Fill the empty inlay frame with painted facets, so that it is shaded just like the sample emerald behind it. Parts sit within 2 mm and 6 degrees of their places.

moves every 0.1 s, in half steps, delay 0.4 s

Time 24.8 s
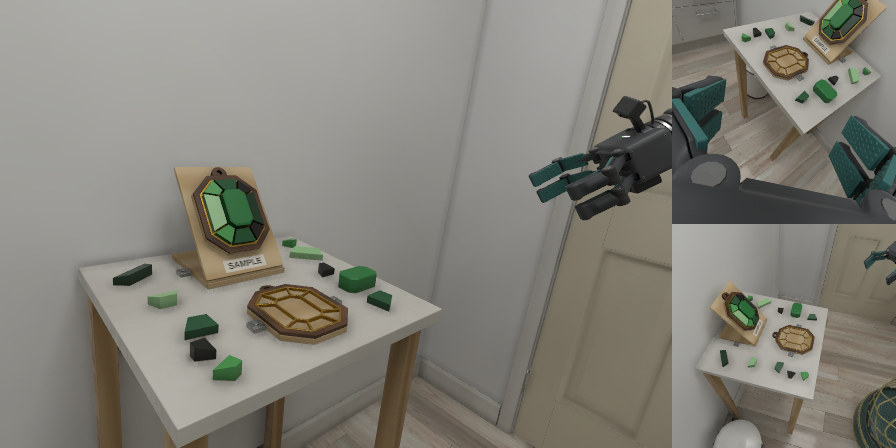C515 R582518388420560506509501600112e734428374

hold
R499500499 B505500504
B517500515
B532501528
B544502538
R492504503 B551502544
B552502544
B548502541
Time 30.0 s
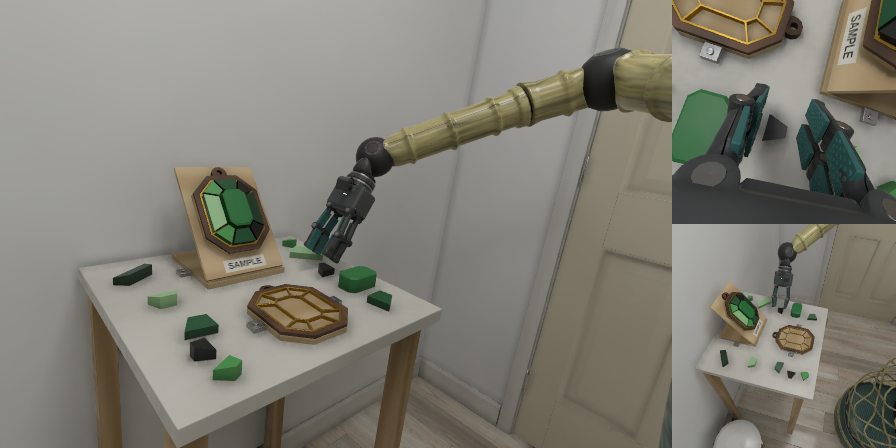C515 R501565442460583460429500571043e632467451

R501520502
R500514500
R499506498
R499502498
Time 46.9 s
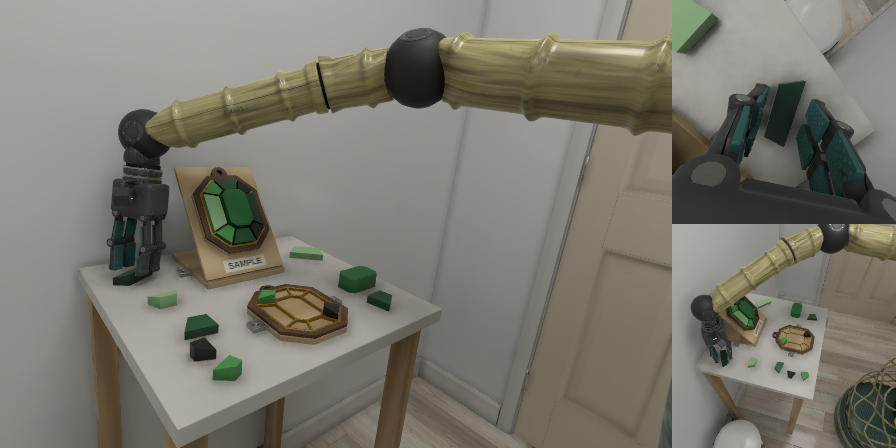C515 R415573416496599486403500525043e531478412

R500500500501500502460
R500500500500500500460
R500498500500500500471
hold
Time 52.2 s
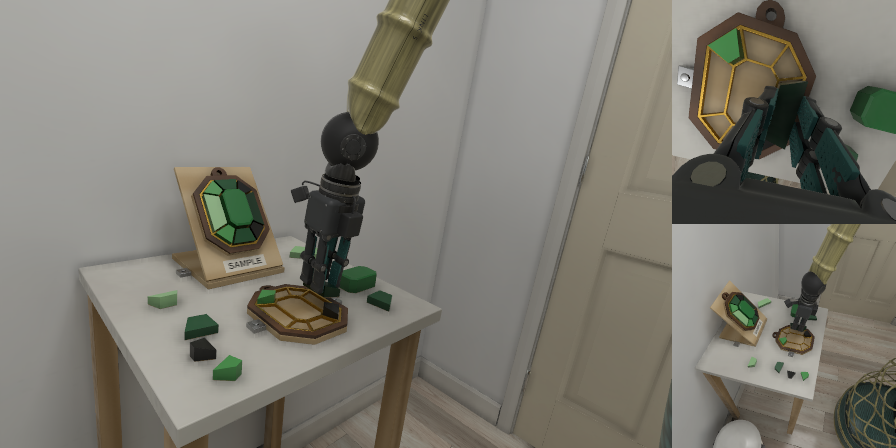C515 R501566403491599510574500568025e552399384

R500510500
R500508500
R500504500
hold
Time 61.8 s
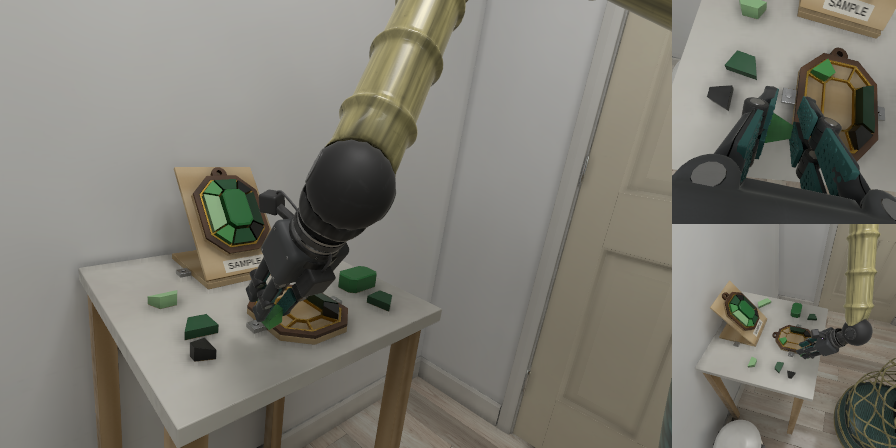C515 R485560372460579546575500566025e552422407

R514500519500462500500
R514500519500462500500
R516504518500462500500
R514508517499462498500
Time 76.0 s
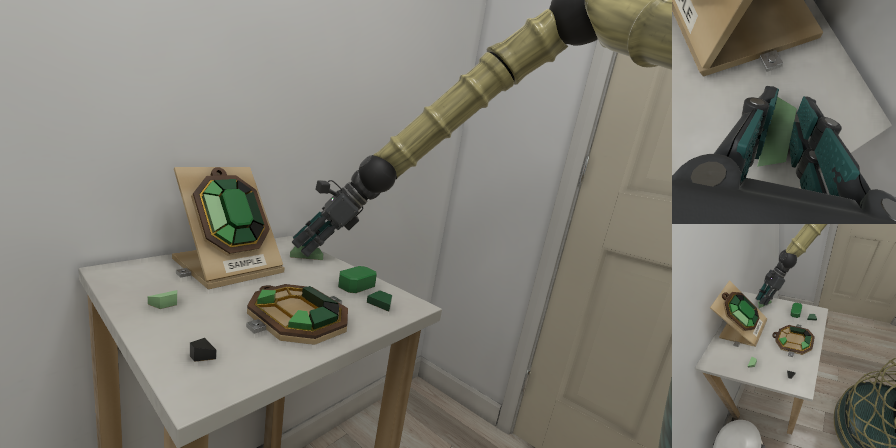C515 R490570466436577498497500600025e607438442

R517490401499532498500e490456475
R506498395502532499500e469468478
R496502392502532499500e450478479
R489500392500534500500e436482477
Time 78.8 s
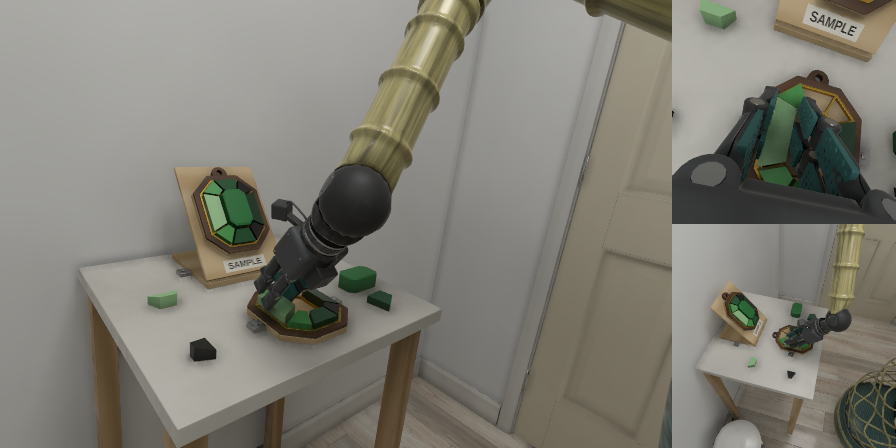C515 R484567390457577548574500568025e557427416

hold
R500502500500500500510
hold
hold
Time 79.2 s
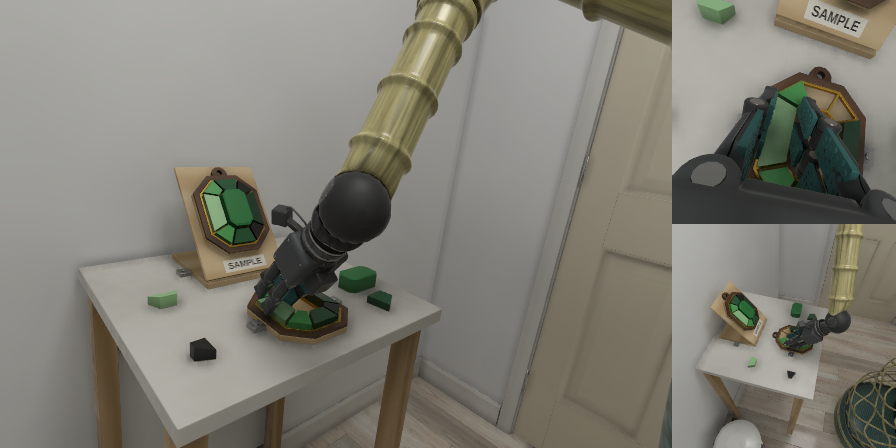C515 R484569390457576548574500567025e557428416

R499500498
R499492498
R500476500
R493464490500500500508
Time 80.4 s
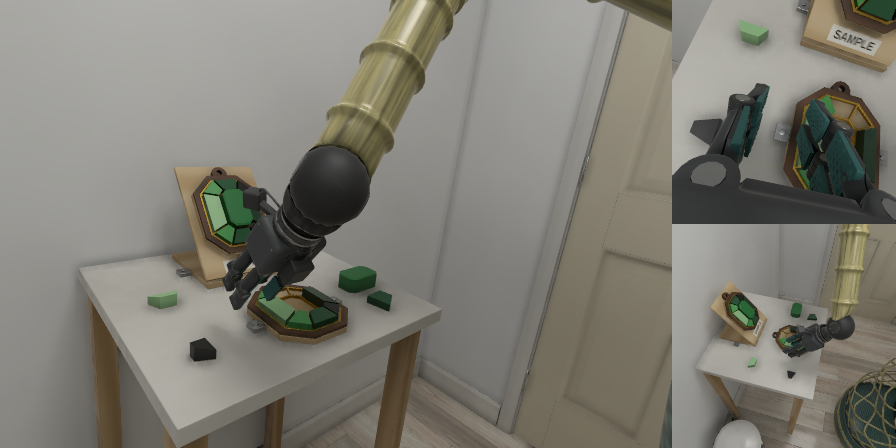C515 R472562377457577547574500567043e547424405

R489504485e488508494
Re498502501
hold
hold
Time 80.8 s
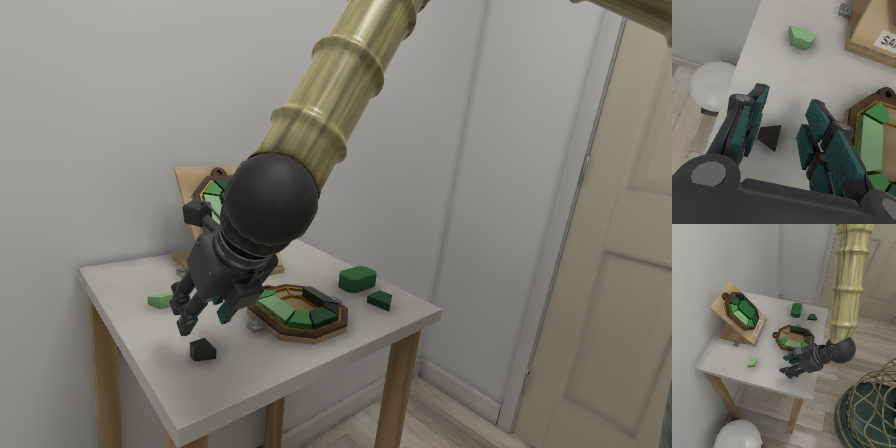C515 R462565364458578547573499568043e536427396

hold
hold
R500498503
hold
hold
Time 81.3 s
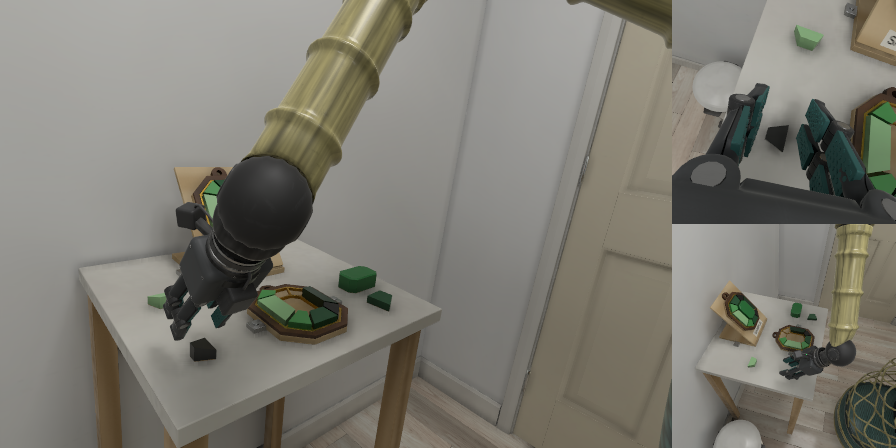C515 R462565364457578547573499568043e536428396

hold
R503514500
R503526500498502501500
R500528500
R500522500500500500500
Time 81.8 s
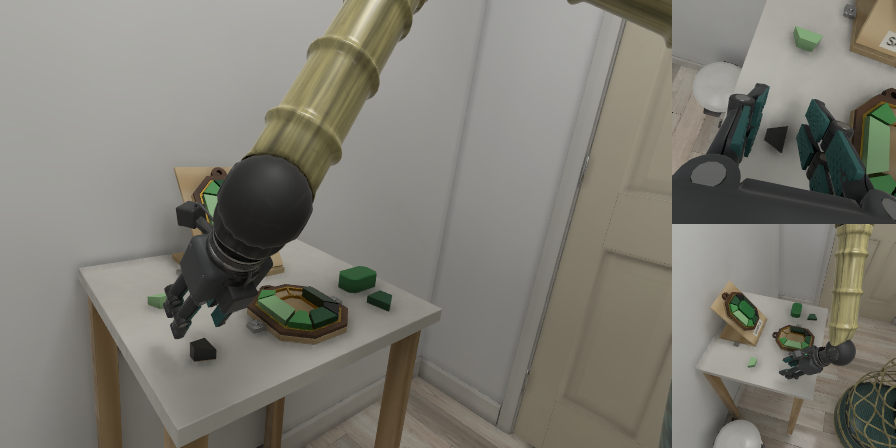C515 R462565364457578547573499568043e536428396

R502516499
R502510499
hold
hold
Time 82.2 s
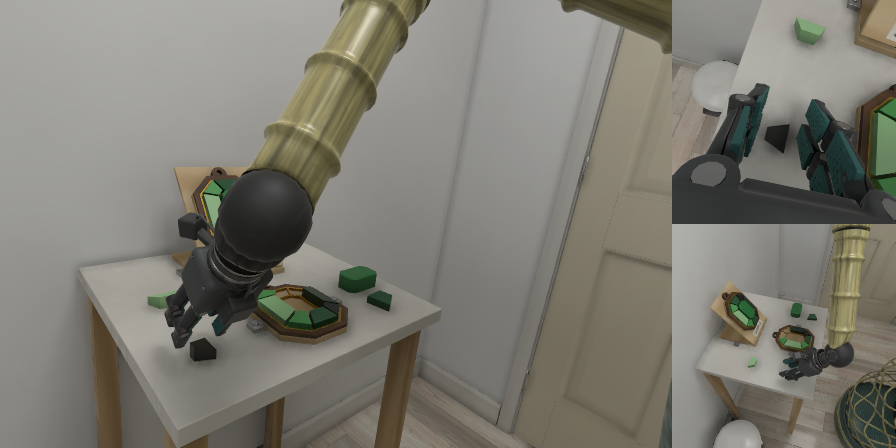C515 R462569365458578546574500567043e534432397

R500500500500500500460
R500500500500500500460
R500500500500500500460
hold
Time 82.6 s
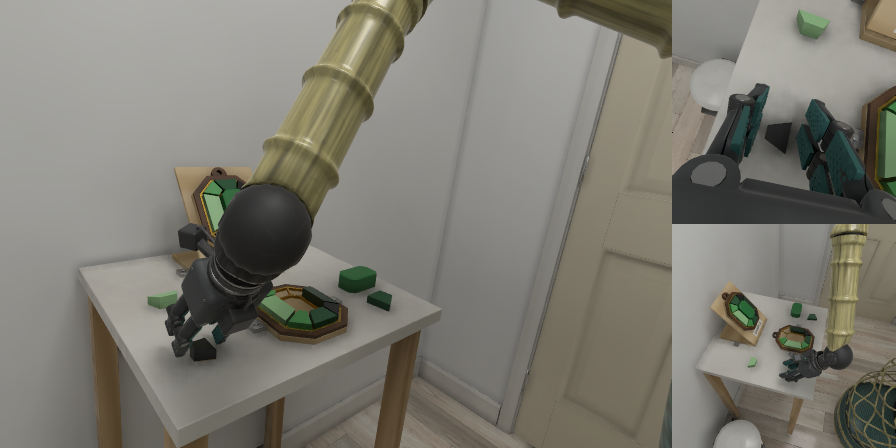C515 R462571365457578546574500568043e534433397

hold
hold
hold
hold
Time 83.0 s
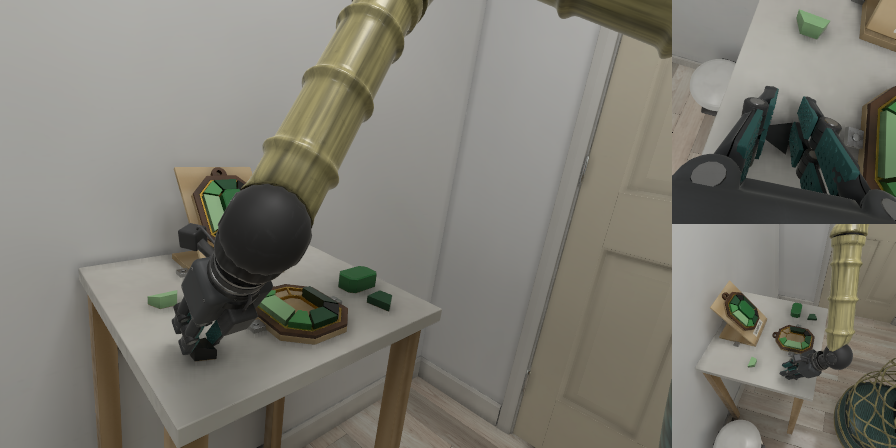C515 R462571365457578546574500568025e534433397

R500488497
R501474502
R508458514500494500500e532458507
R517448530500484500500
R527458547500476500500
R534476561500470500500
R539492571500466500500
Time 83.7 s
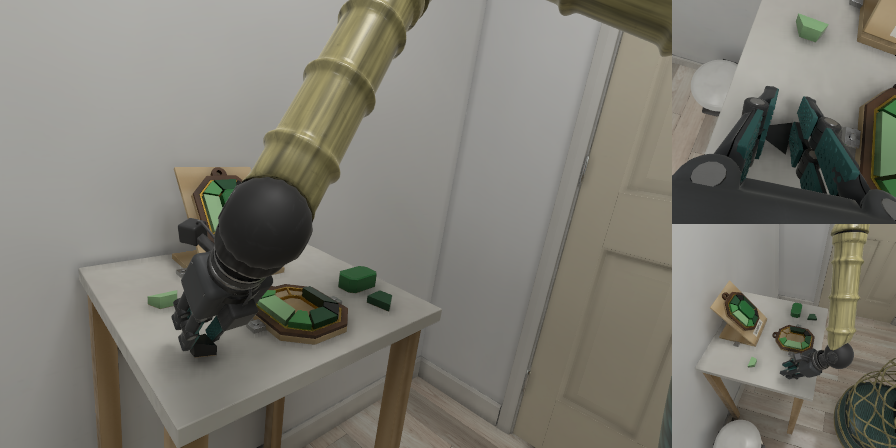C515 R462568365457578546573500568025e537429398

R541498574500464500500e595490570
R544500574500464500500e597494566
R543500573500464500500e600500564
R541502574499464498500e602502560
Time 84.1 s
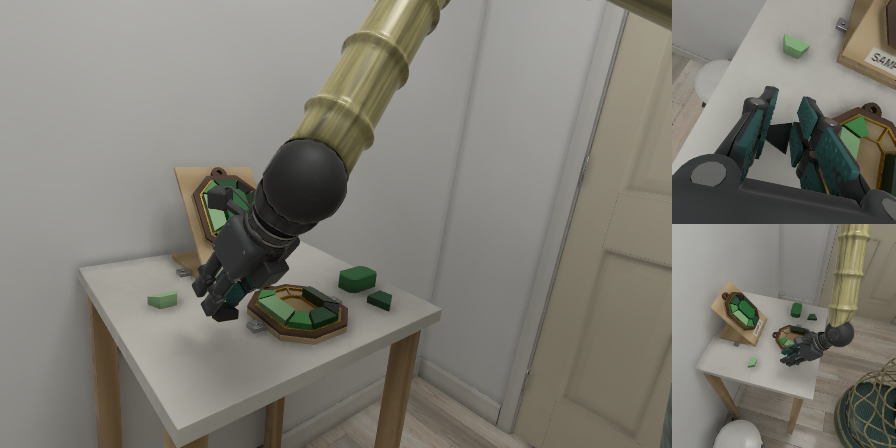C515 R468560376449577537559500581025e554422410

R541502574499464498500e601502551
R541504571500466500500e593504544
R538506564500470500500e582508535
R530506552500476500500e562508524
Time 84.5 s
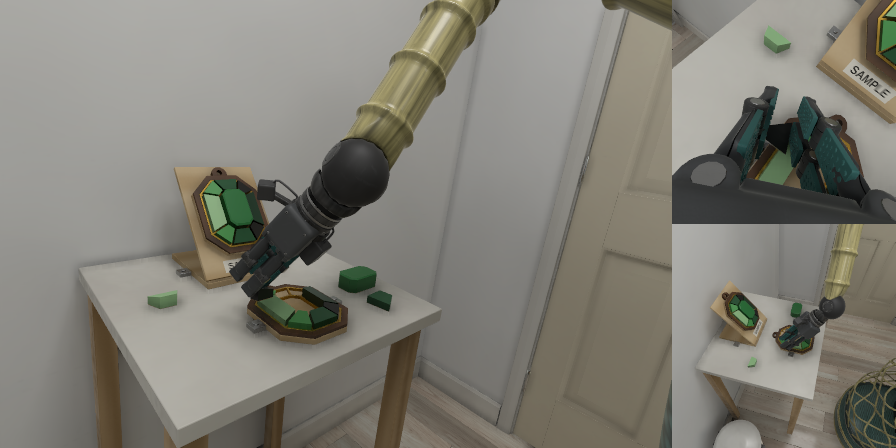C515 R477560392441577522535500594025e576422423

R522506538500482500500
R511502519499490498500
hold
hold
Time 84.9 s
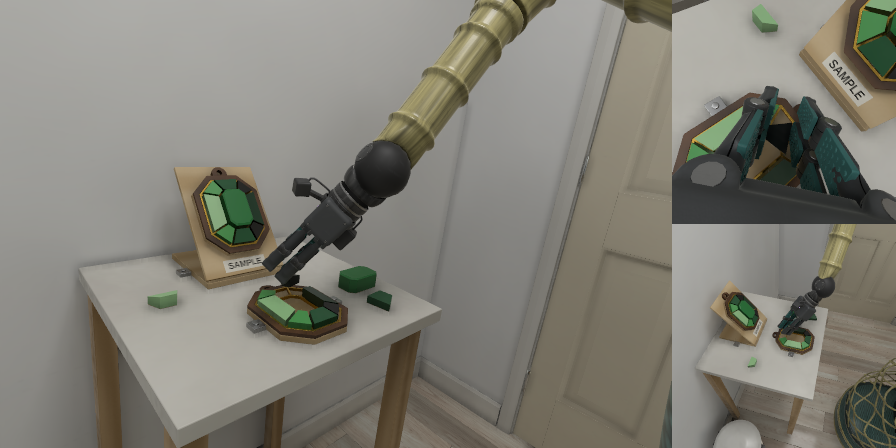C515 R486561407437578507511500599025e593423431

hold
hold
R500500500
R499506498
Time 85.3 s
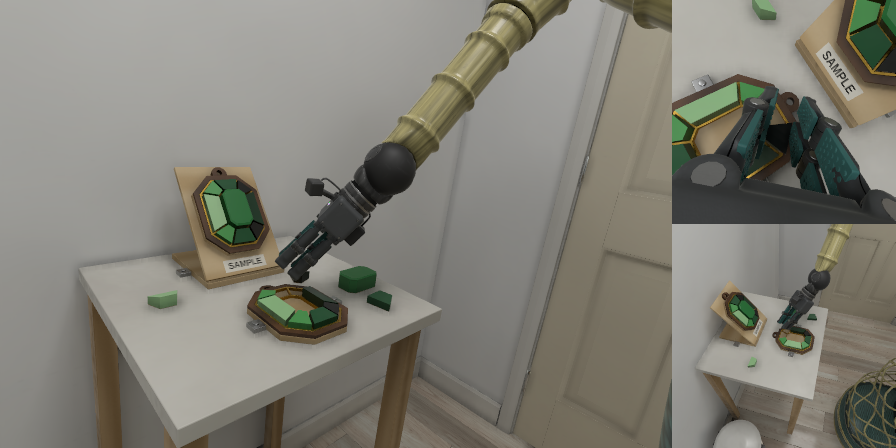C515 R488562410437578502504501600025e596423432

R499518498501500502500
R498524501
R500522503
R500518500
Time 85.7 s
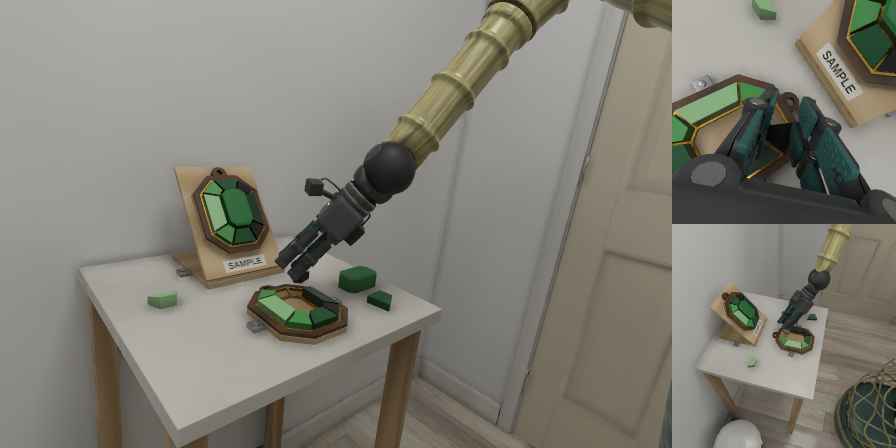C515 R488562410437578502505501600025e596424432

R500512497
R500510500
R500510500
hold
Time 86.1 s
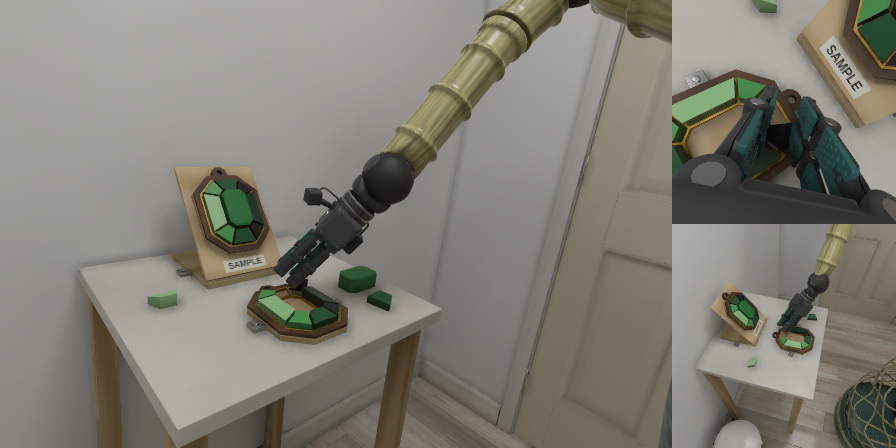C515 R488567410437578503505500600025e595429435

R500502500
hold
hold
R499502498500500500510
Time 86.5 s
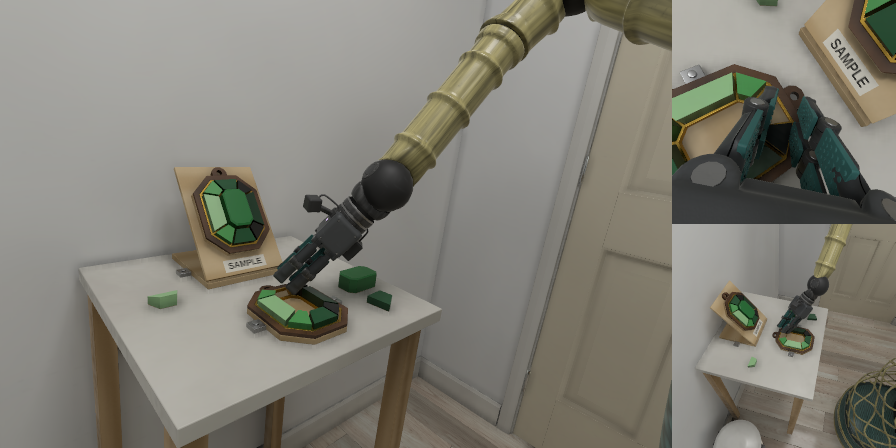C515 R488569410437578503505500600025e595431436

hold
hold
hold
R500490500
R500476500
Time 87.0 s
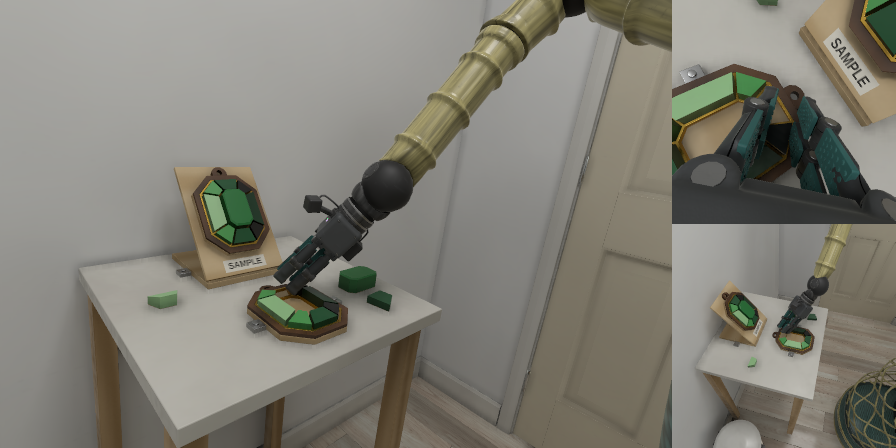C515 R488569410437578503505501600034e595431436

R507466500500504500508
R523464501502510499500
R541472502500516497500
R558488505499524498500
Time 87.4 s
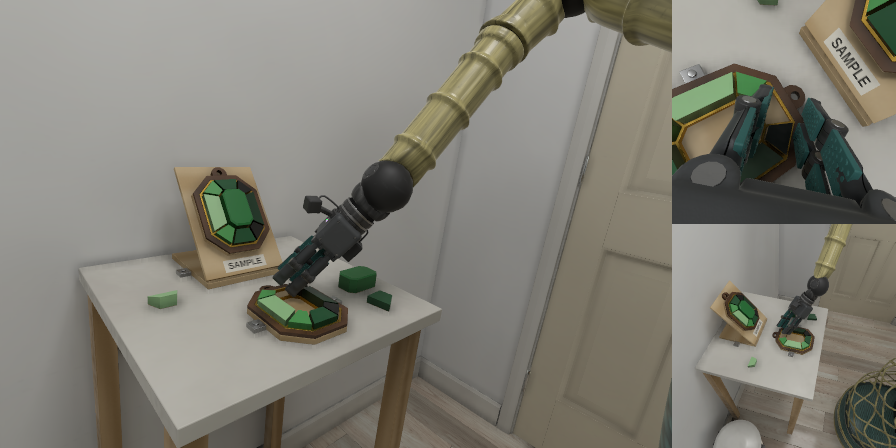C515 R488568411437577503505500600035e596429435

R568500505500530500500e542496507
R575502508502532499500e542498507
R578502505500534497500e543500508
R577504504499534498500e544506510
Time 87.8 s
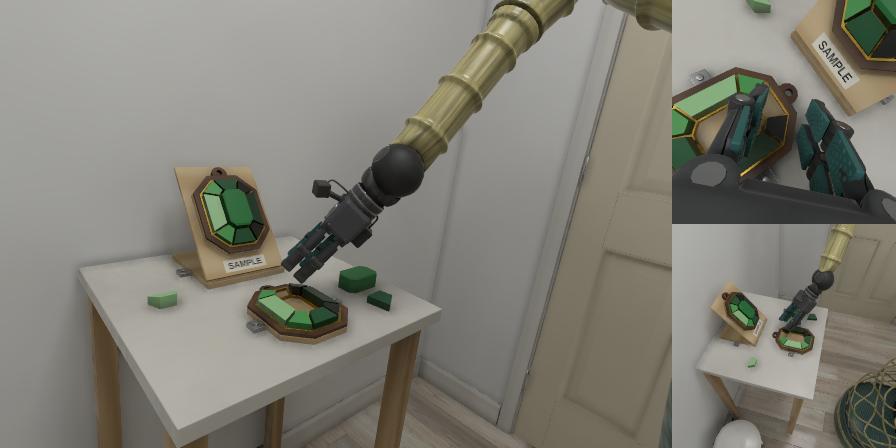C515 R494561411438578508514500599043e602423434

R576508507499534498500
R573512506500532497500
R562512504500526497500
R548512502499520498500
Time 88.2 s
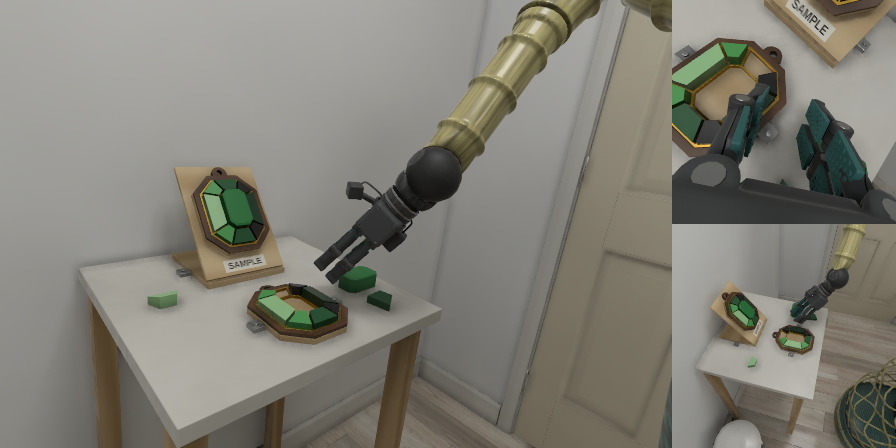C515 R511562412442578523538500593043e613424436

R530510503500514500500
R513506501
hold
hold
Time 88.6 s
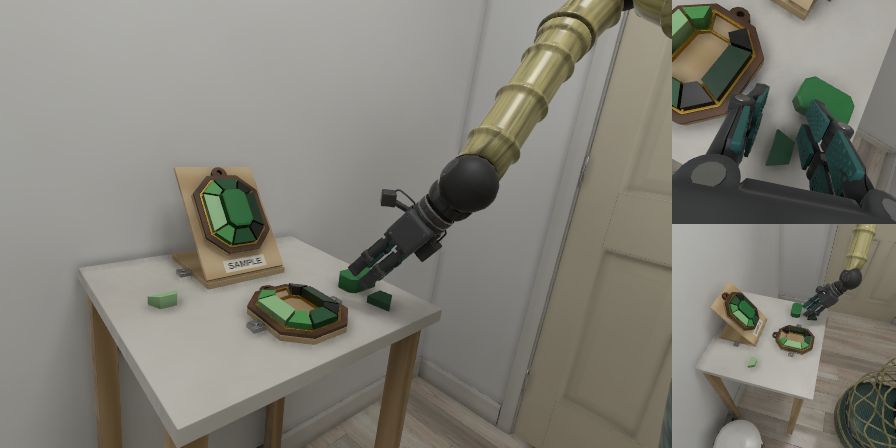C515 R526564414449579534556500583043e620428438

hold
R502512499500500497500
R505524496
R503526498
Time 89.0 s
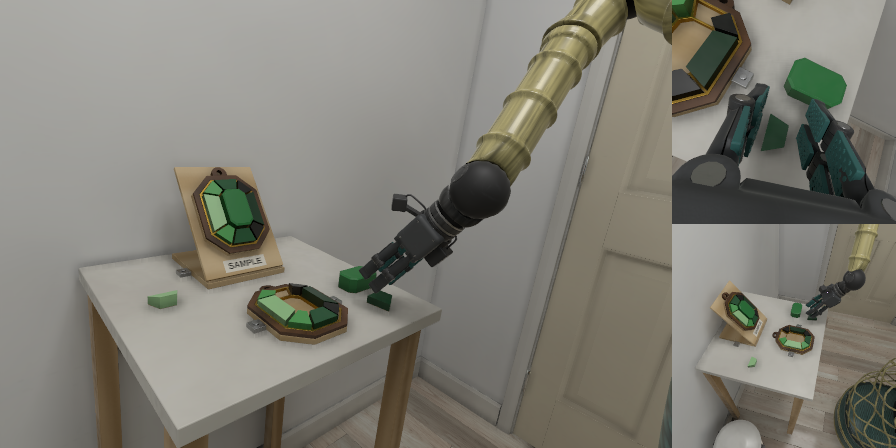C515 R528565414451579536560500580043e621429439

R502522499
R502516499
R499508498
hold
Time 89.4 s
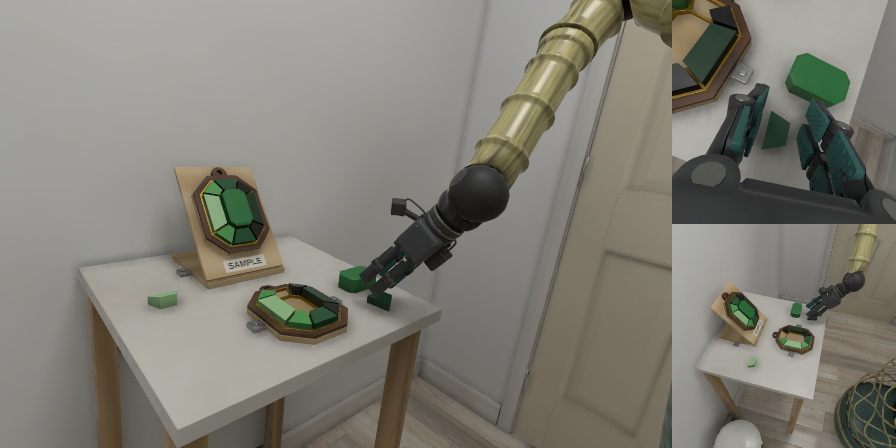C515 R529568413452580537560499580043e619432440

hold
R500500500500500500460
R500500500500500500460
R499500498500500500460
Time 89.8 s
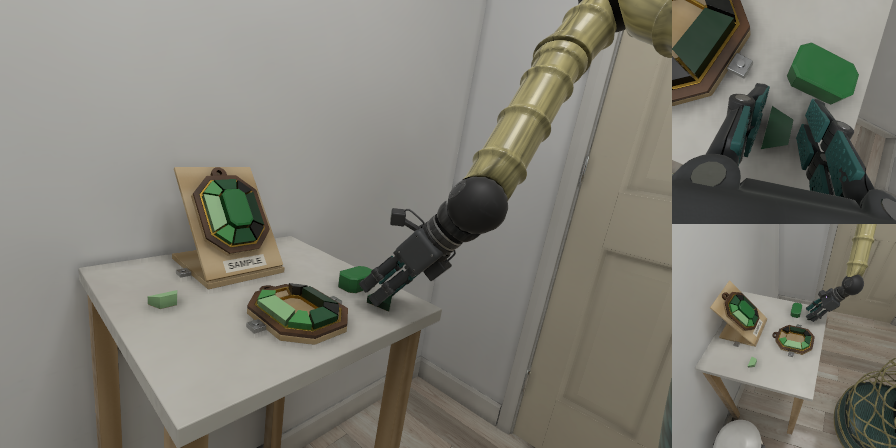C515 R529571414452579537560499580043e618434441

R500500497500500500475
hold
R500500500
hold
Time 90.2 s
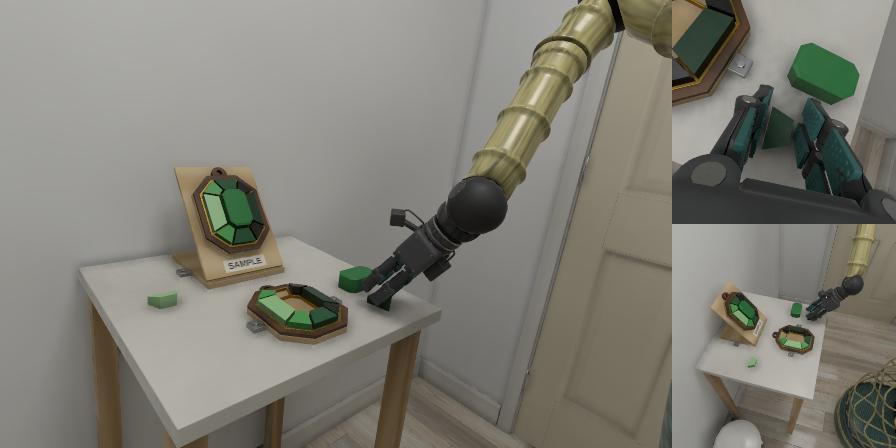C515 R529571414451579537560499580025e618434442

hold
hold
R500488500e497484492
R499474498
R493458497500506500500
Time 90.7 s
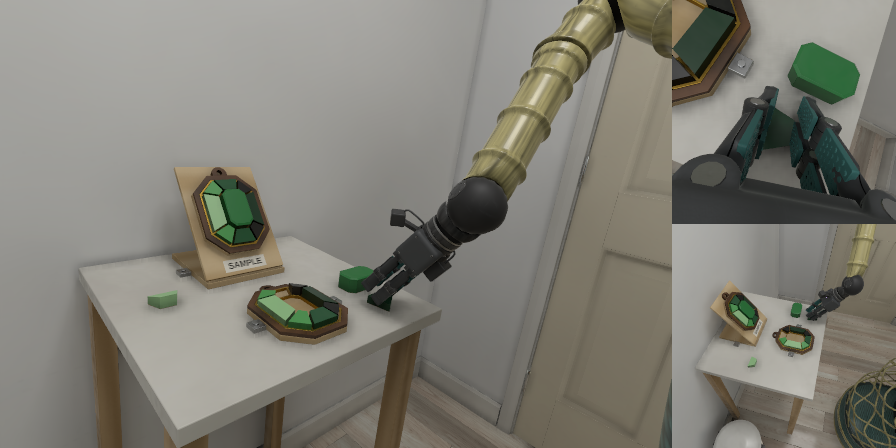C515 R529571413451579537560500580025e618434442

R486448498500516500500
R477460499500524500500
R470478499502530499500
R467492499502534499500
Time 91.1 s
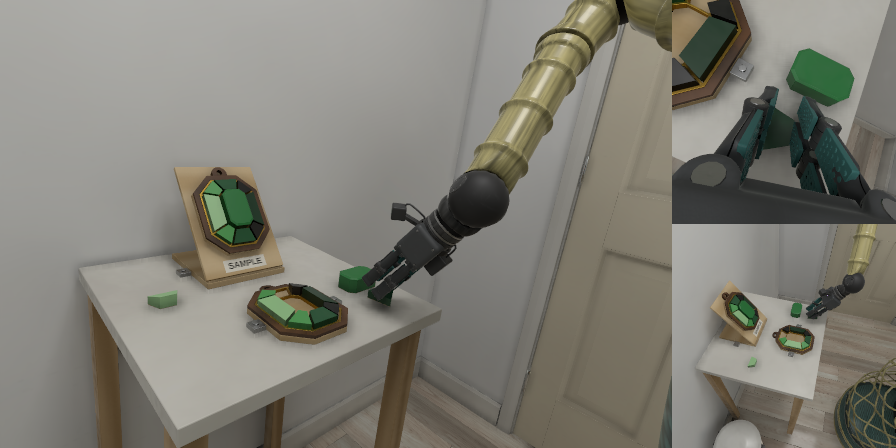C515 R529566413452579537561500579025e619429439

R468498496500536500500e419498484
R468500496500536500500
R468498496500536500500
R468500496500538500500
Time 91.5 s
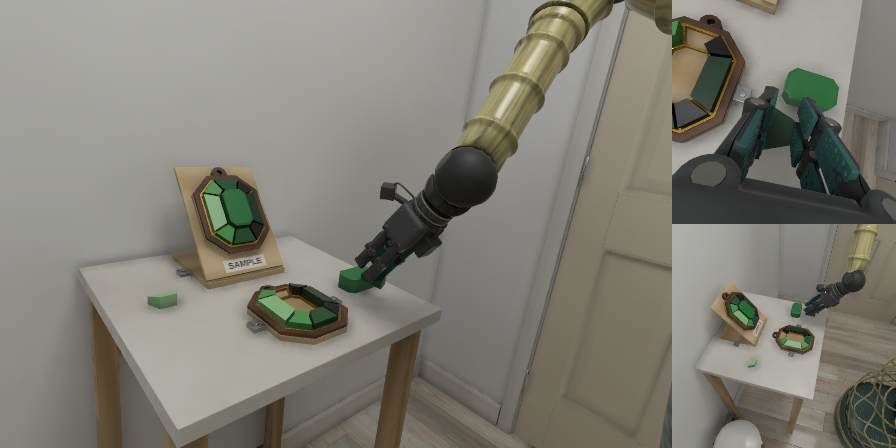C515 R523560413461579547576499565025e608424435

R468500496500538500500
R466500495501536502500
R466500495501536502500
R468498496502536499500
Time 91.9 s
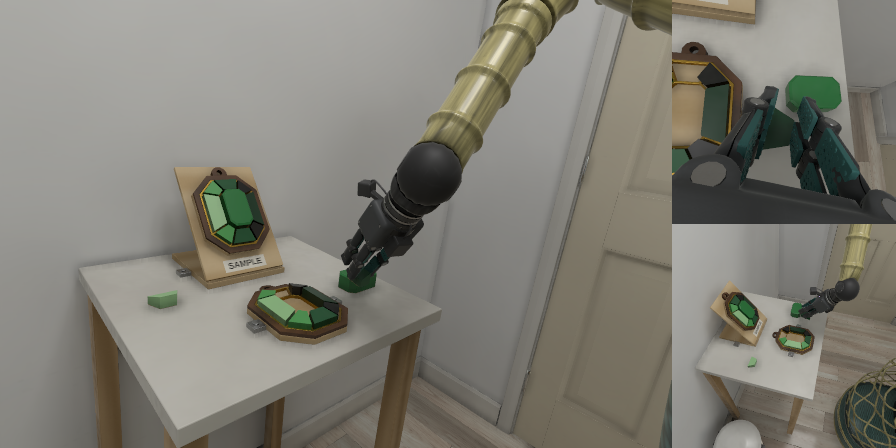C515 R516560413476580556591500541025e592425432

R468500496500536500500
R468500496500536500500
R468498496500534500500
R468500493500534500500
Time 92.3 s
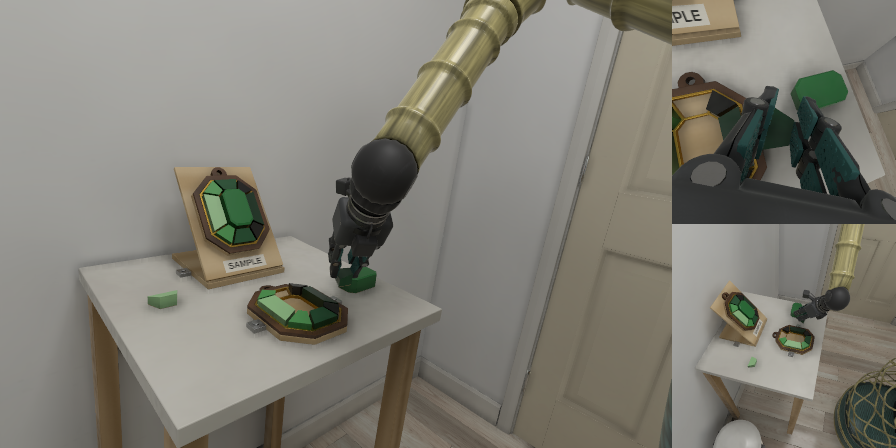C515 R509560412492579561599500514025e579427428

R468500493500536500500
R469500495502536499500
R469500495500536500500
R466500495501536502500
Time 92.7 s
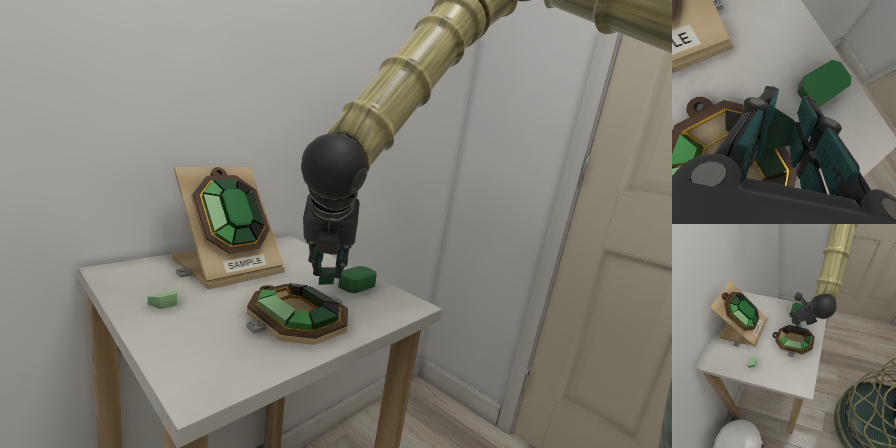C515 R502560411508579560599500487025e568431425

R466500495500536500500
R468500493500536500500
R468502493500536500500
R469506495500534500500
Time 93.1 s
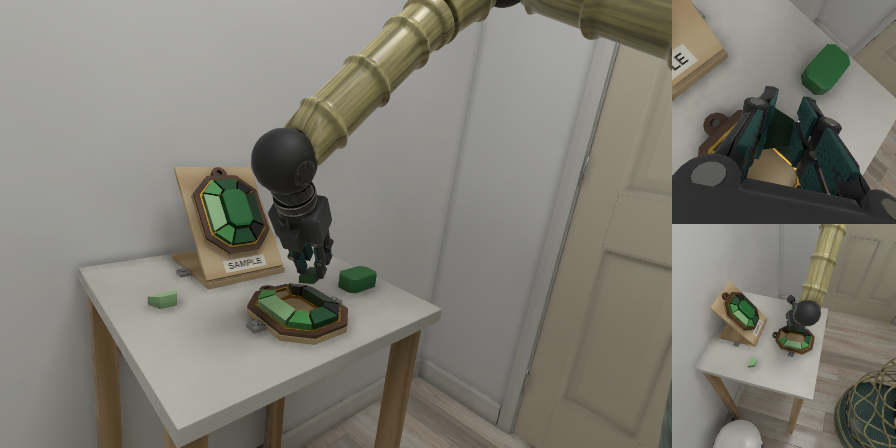C515 R495560410524579556592500460025e559435422

R471506494500532500500
R476508495501526502500
R483506497501518502500
R492502499500510500500
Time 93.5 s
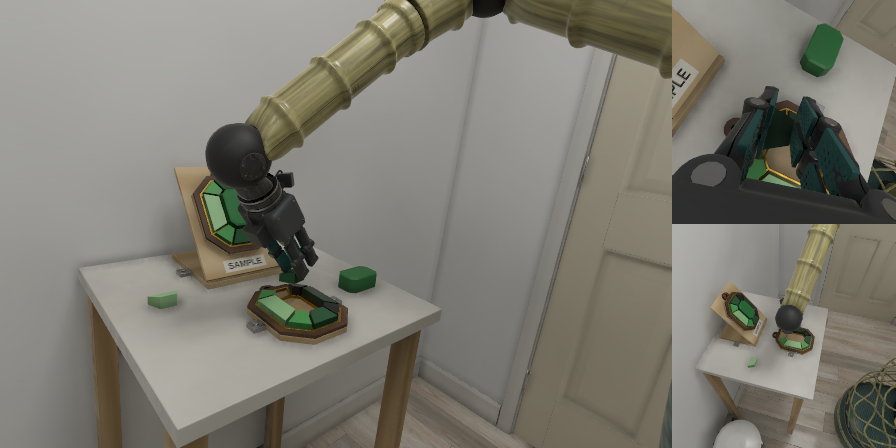C515 R488561409539579547578499437025e552441420

hold
hold
R501512502
R501522502503500500500
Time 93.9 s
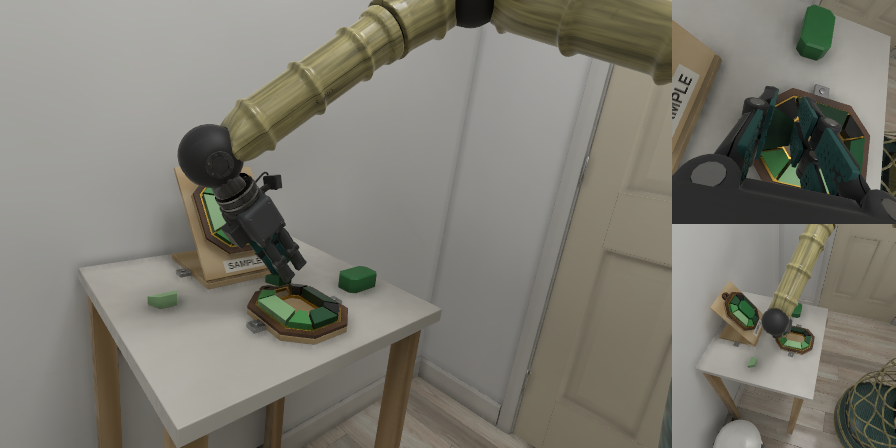C515 R484562408545579541568500426025e548444418

R500524500
R499518498
R499514498
R500512500
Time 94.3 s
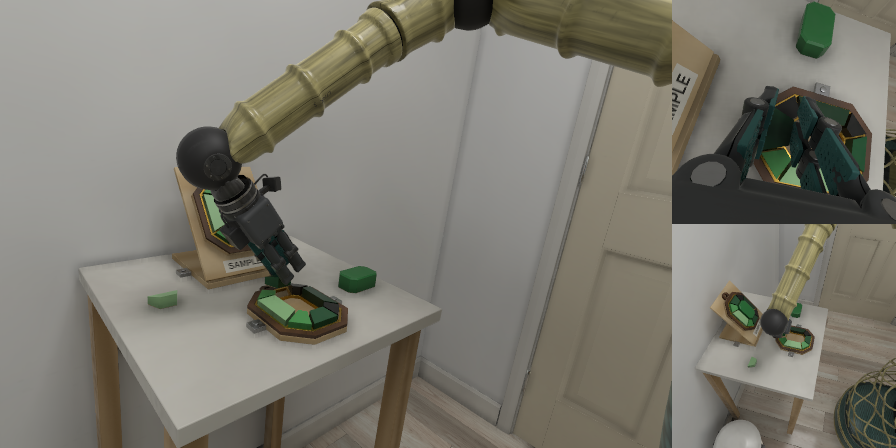C515 R485565408545579542567500426025e547446418

R500510500
R500508500
hold
hold
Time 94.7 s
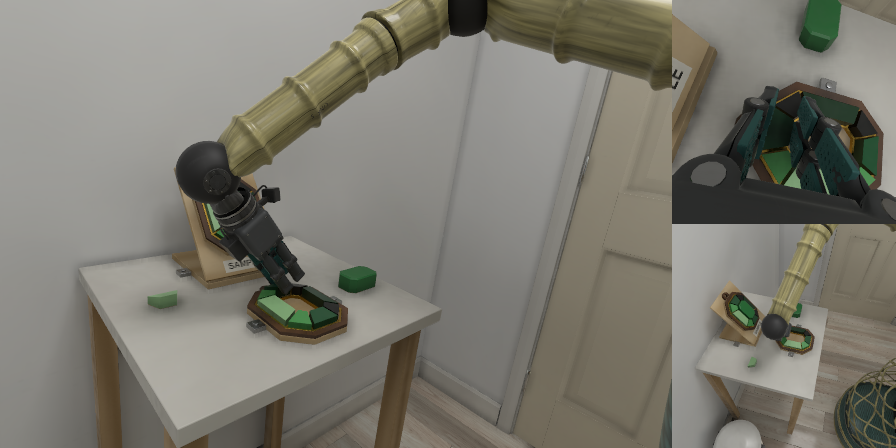C515 R484568408545579542567501426025e546448418

R500504500500500500510
hold
hold
hold
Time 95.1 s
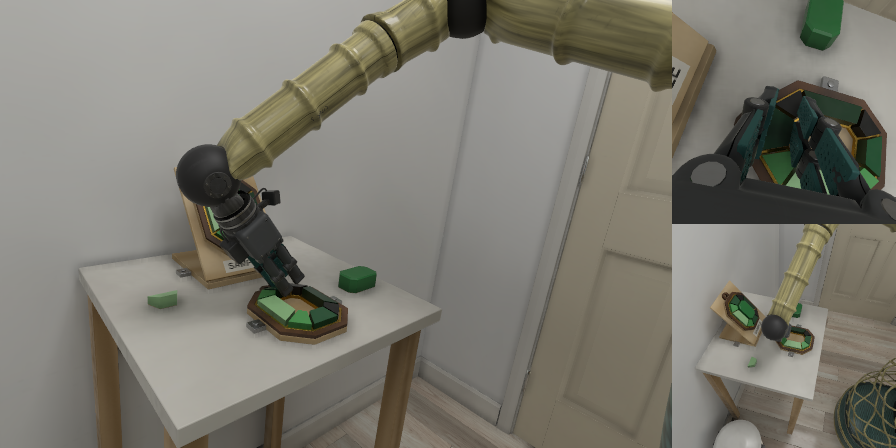C515 R484569408545579542567501426025e546448418

R502492499
R502476499
R509464506500500500532
R524462517
R546474533
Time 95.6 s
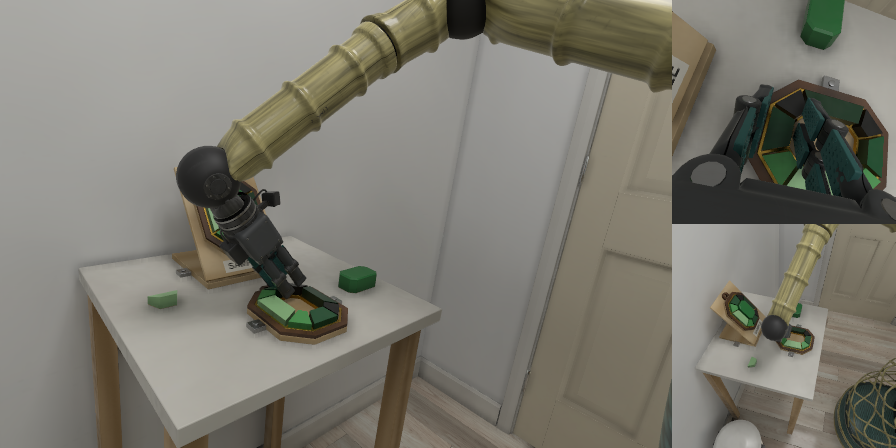C515 R484569408545579542567501426035e546448418

R567488548499498498500
R581498558e572484542
R588500560e578488543
R589502562502498499500e581486540
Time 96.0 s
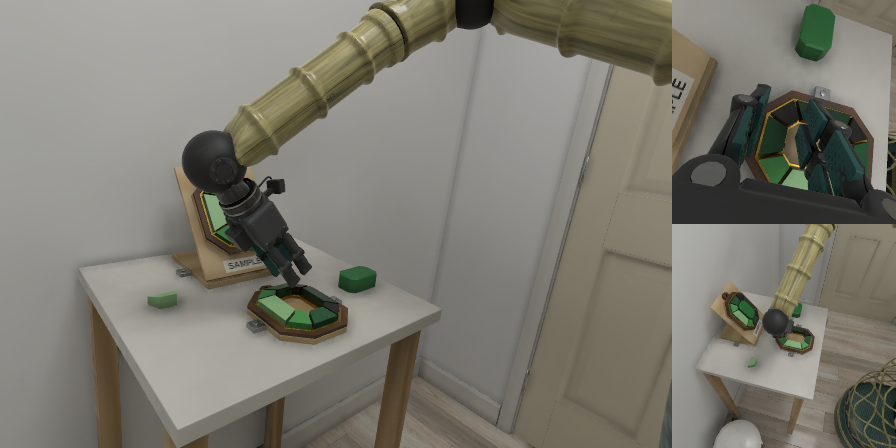C515 R488562411545579542568501426061e553442421

R585502560
R573504551
R554504537
R534502523502498499500
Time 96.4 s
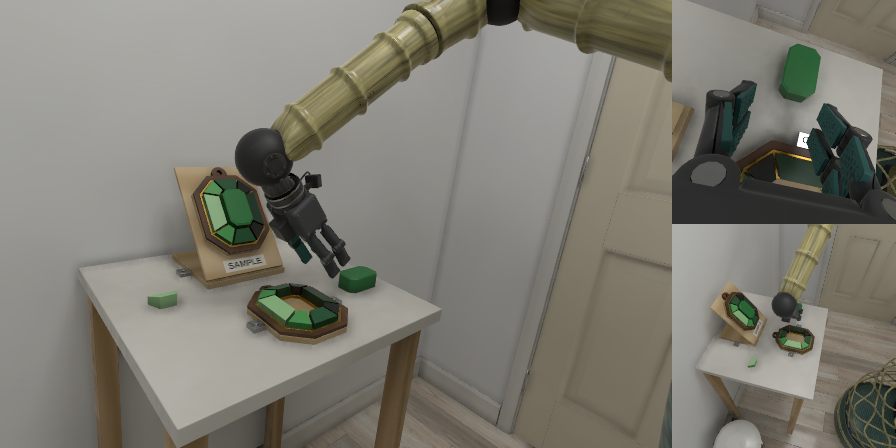C515 R506562423545579542568500427067e569439430

R513500508
hold
hold
R500510500499500498500
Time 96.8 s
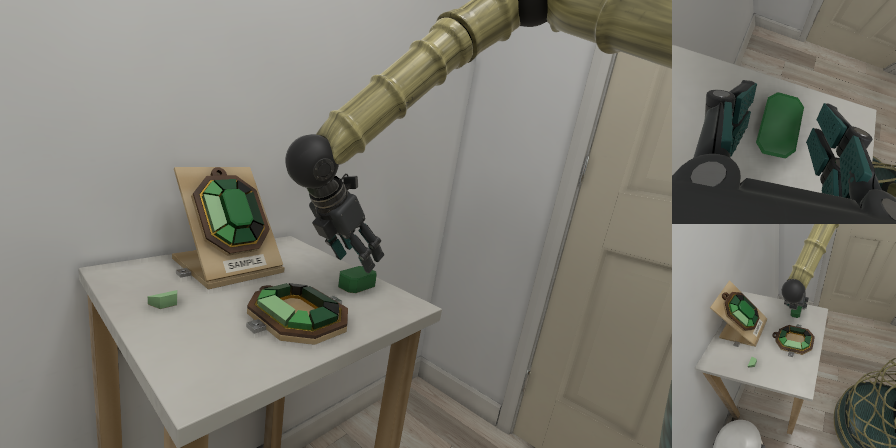C515 R520563433544579543569500428067e581437434

R502518499
R500520497
R499516498
R500510500
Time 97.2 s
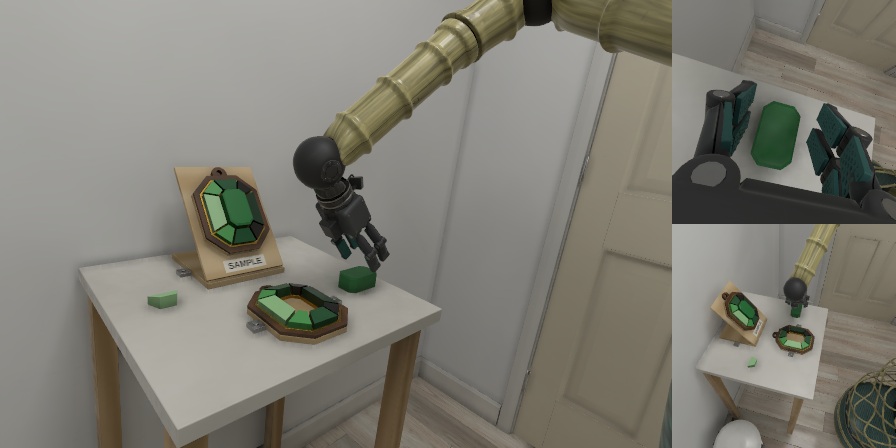C515 R521563434545578544570500428067e580437434

R500506500
hold
hold
R499500498500500500460
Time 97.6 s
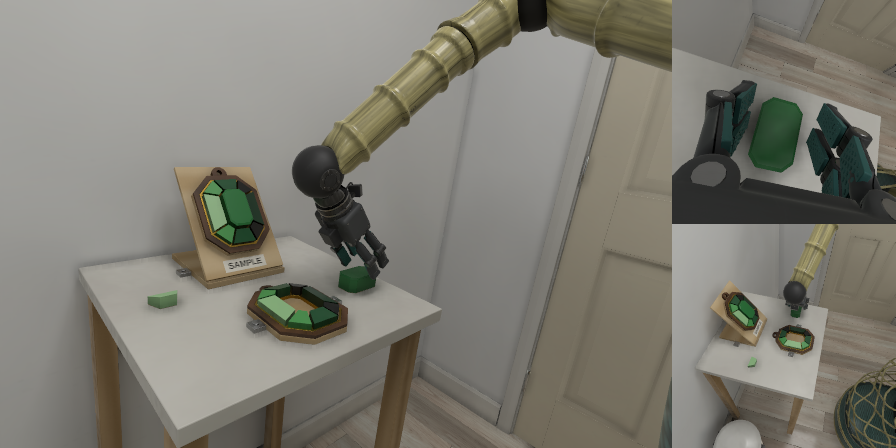C515 R521567434545578543570500428067e579440435

R500500500500500500460
R500500500500500500460
R500500500500500500460
R499500498500500500490
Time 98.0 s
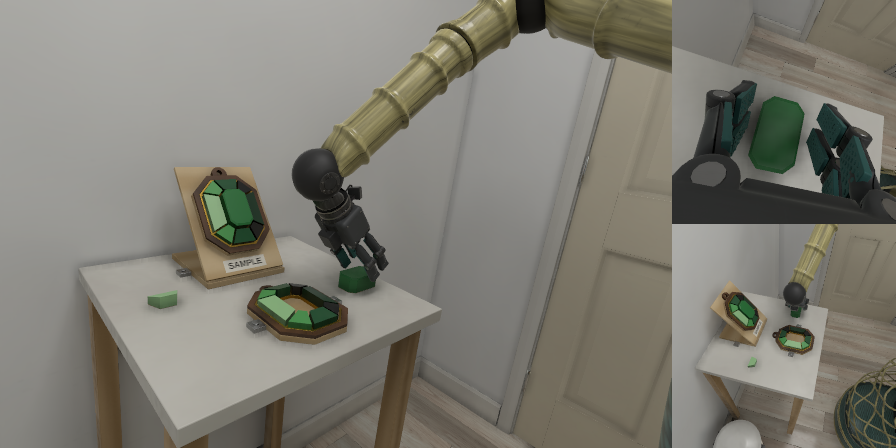C515 R521567434545578543570500428067e579440435

R499500498500500500490
R500500500500500500490
hold
hold
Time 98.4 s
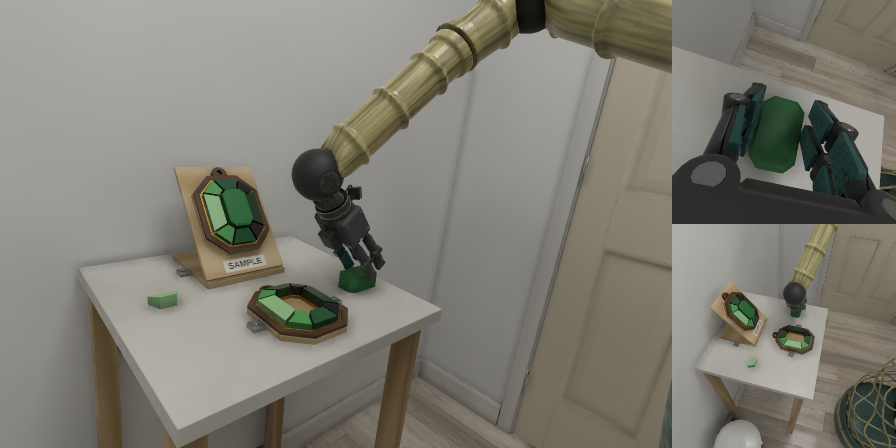C515 R521568434545578543570499428049e579440435

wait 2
R502488499
R500474497
R495456494500492500500
R489446488500484500500
R483460480500476500500
R477478475500470500500
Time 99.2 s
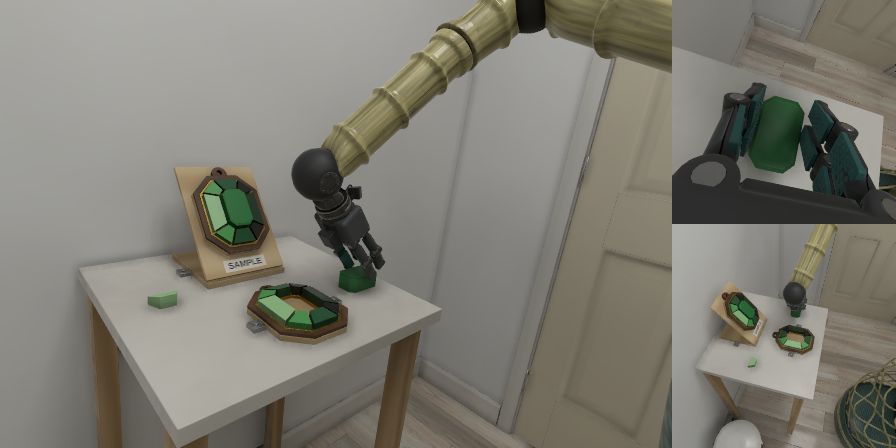C515 R521566434545578543570499428049e580438434

R475490472500466500500
R475496472500464500500e491490491
R475498469500462500500e493494493
R475500469500462500500
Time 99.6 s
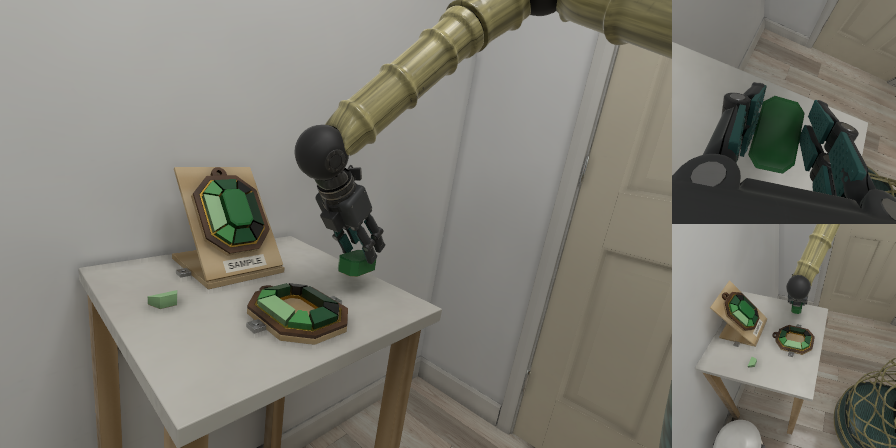C515 R519557430538578549579500439049e581431431

R475500469500462500500
R475500469500462500500
R475500469498462501500
R476498470498462501500
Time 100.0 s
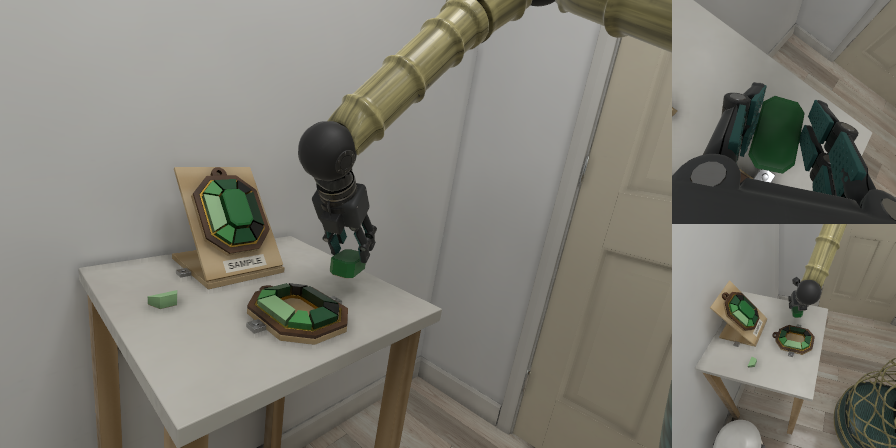C515 R513556424523578558593500463049e578429429

R476498470500462500500
R473498470500462500500
R472500468500462500500
R475500469500462500500
